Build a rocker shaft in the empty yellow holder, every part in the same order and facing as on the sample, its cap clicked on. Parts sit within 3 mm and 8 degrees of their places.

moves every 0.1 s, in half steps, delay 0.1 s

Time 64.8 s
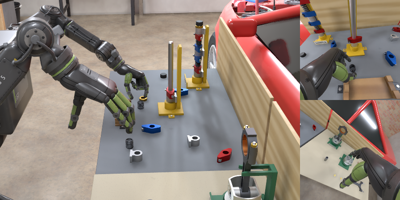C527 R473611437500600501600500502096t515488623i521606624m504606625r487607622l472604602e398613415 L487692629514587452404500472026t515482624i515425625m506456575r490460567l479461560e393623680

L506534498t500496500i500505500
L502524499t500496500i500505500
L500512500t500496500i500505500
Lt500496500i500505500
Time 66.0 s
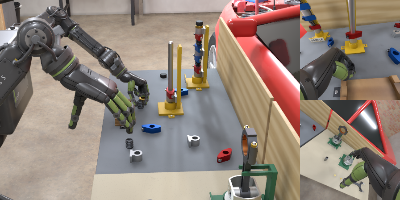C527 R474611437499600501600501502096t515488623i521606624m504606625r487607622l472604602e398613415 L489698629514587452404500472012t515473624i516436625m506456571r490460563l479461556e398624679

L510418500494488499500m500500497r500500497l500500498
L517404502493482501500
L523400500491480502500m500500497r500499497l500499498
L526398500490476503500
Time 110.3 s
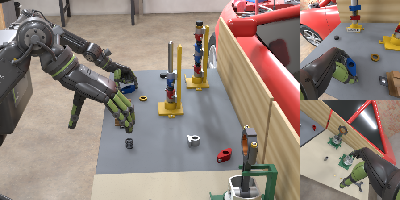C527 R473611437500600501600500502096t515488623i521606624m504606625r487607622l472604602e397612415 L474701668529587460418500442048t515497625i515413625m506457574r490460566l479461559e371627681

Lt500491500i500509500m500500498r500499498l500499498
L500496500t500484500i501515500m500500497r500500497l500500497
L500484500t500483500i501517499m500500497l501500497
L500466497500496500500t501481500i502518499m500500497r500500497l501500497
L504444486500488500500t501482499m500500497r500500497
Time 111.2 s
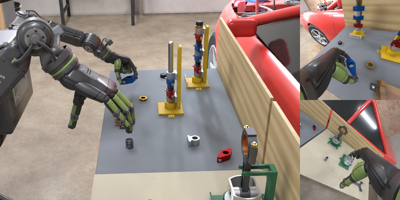C527 R473611437500600501600500502096t515488623i521606624m504606625r487607622l472604602e398612415 L476686663535586463427500431045t515495625i515415626m506456568r490460560l479461554e367628680

L530412438496464501500
L532416434496464501500m500500497
L535416431496466501500m500499498r499499499l500499499
L537418432498466501500e621446485
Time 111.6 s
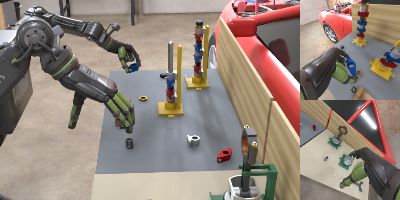C527 R473611437499600501600500502096t515488623i521606624m504606625r487607622l472604602e398612415 L482666650544585471448498415045t515495624i515415626m506456565r491459557l479460552e381624681

L537418432500466503500e626430471
L540418435500466503500t502482499m500499499r500499499l500499499
L541420436500466503500
L545418438502466503500
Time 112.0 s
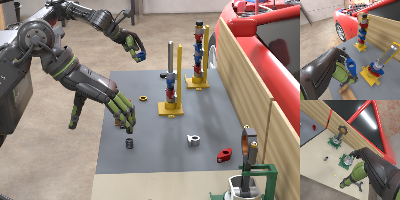C527 R474611437499600501600501502096t515488623i521606624m504606625r487607622l472604602e398612415 L491649636549585482471497404046t515495624i515415626m506455563r490459557l478459551e407611676

L549418443505468503500
L551424452504472502500
L547434463504476502500e558442425
L535452480503482500500e532444441
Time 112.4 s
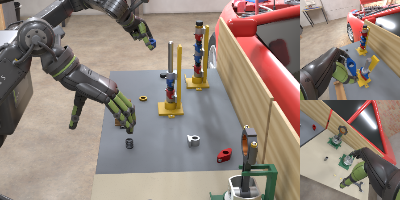C527 R474611437499600501600501502096t515488623i521606624m504606625r487607622l472604602e398612415 L501632624550586496495499400046t516495624i515415626m506455563r490458556l478458551e428597660

L522468495502490499500e511458463
L510486502500496500500e502480483
hold
hold
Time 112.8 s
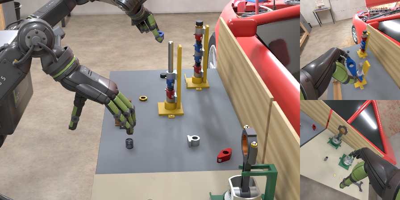C527 R474611437499600501600501502096t515488623i521606624m504606625r487607622l472604602e398612415 L507625621550587503505500400046t516495624i515415626m506455563r490458556l478458551e433588651

hold
hold
Lt500482500r500499500
hold
L495498504
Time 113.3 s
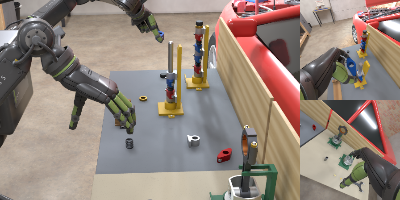C527 R474611437499600501600501502096t515488623i521606624m504606625r487607622l472604602e398612415 L507625621550587503504500400046t516495624i515415626m506455563r490458556l478458551e433588651

hold
hold
hold
L509498505
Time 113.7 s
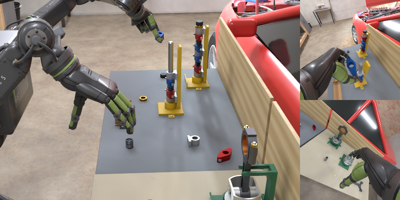C527 R474611437499600501600501502096t515488623i521606624m504606625r487607622l472604602e398612415 L507625622550587503504500400046t515495625i515415626m506455563r490457556l478458551e432588651

L522498508500502500500
L537500508501504502500
L544502511501506502500
L536510510
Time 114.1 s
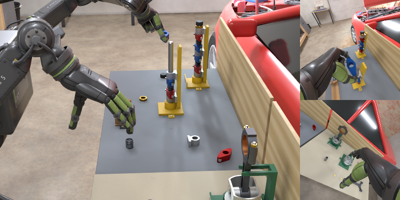C527 R474611437499600501600501502096t515488623i521606624m504606625r487607622l472604602e398612415 L513625623549587502502501400046t515495625i515415626m506455563r490457556l478458551e434589649

L518518506
L505518503
L498518501
L497524502
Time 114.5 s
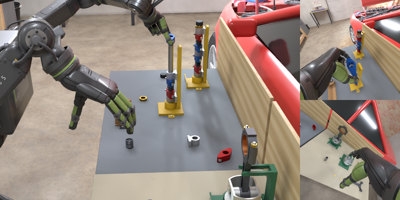C527 R474611437499600501600501502096t515488623i521606624m504606625r487607622l472604602e398612415 L518629624549587501501501400046t515495625i515415626m506455563r490457556l478458551e437591648

L497536502e502508503
L497556502
L497574502
L498584504498500501500
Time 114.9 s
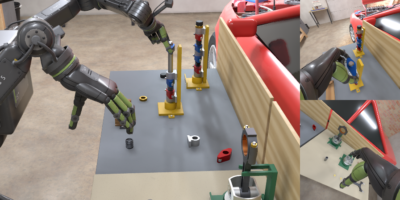C527 R474611437499600501600501502096t515488623i521606624m504606625r487607622l472604602e397612415 L517639624549587501501501400046t515495625i515415626m506455563r490457556l478458551e437594649

L498582504e511532504
L497566502e508524501
L496546501e507518499
L496532501
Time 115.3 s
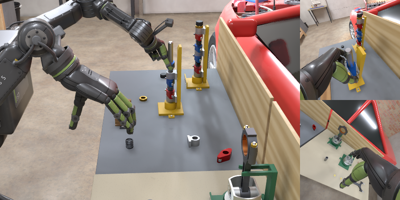C527 R474611437499600501600501502096t515488623i521606624m504606625r487607622l472604602e397612415 L518655624548587501501500400046t515495625i515415626m506455563r490457556l478458551e440601650

L497522502t501486500i501513499
Lt500495500i500504500
Lt500501500i500499500
Lt499503500i500497500
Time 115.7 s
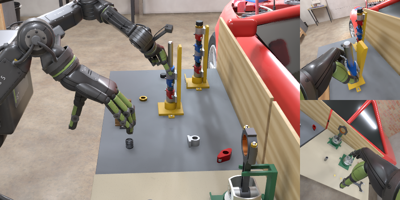C527 R474611437499600501600501502096t515488623i521606624m504606625r487607622l472604602e397612415 L517659624549587501501500400047t516496625i516414626m506455563r490457556l478458551e441603650

Lt499505500i500495500
Lt499506500i499491500m500501505r500501502l500502504
Lt500504500i500493500m500502507r500502506l500501503
L497496502t500500499m500501508r500501504l501502506
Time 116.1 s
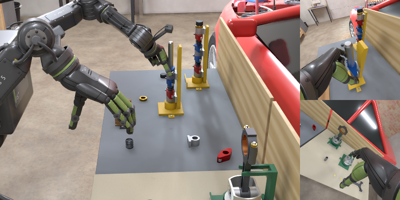C527 R474611437499600501600501502096t515488623i521606624m504606625r487607622l472604602e397612415 L517659624548588501501500400057t515502625i515406626m506456565r490458557l478459553e440603650

L488490502t500498500m500500506r500501503
L477482500t500499500m500500505r500500502l500500503
L462474497500506500500l500500502
L451472493500514500500t500494500i499505500r500501504l500500503
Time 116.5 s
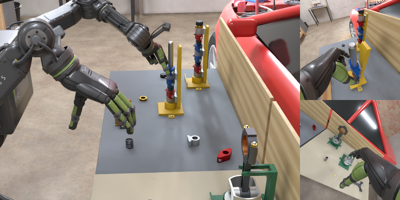C527 R474611437499600501600501502096t515488623i521606624m504606625r487607622l472604602e397612415 L514657624548588501501500400056t515501625i516405626m506456573r490459562l478460557e439603651

L446480474500524497500t500489500i499511500r500501504
L446494451499532496500t500489500i500511500e475490523
L451508432499538496500t500489500i500510500e488494510
R498498501 L455520421499542498500t500490500i500510500e498502501
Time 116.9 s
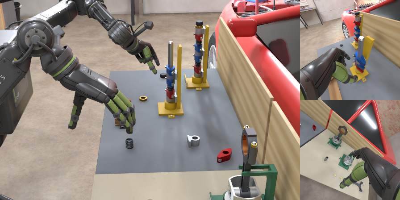C527 R474611437499600501600501502096t515488623i521606624m504606625r487607622l472604602e397612415 L503654615550586491481501402041t515491625i515415626m506457574r490460566l478461560e433601657

L458530416499542498500t500497500i500503500l500500499e509508493
L463532415499542498500t500499500i500504500e517510486
L465536418499542498500t500498500i500503500e520512484
L467538417499542498500l501500500e523510481
